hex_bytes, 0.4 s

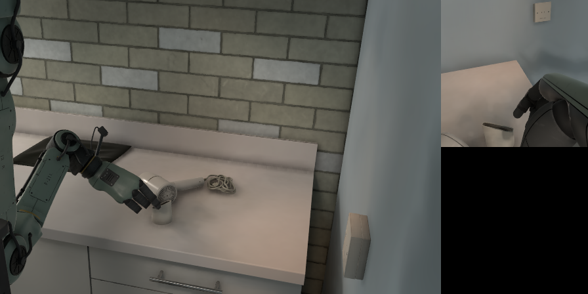R -178 596 1086, 44 76 48, 74 0 -67, 40, tips 20 15 149, 20 97 150, 8 53 89, -13 48 80. Camera 671, 2 37 93, 100 -4 0

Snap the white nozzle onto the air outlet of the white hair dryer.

8318BA9D280483E7FFA68800800800800800800800800800800800800
